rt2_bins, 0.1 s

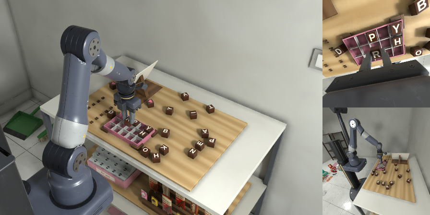R 447 71 87, 1 0 -100, -2 -100 0, 29. Base. Camera -393 -717 1085, 62 46 -63, 59 -81 0

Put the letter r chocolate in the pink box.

0 128 128 128 128 128 128 191 128 128 128
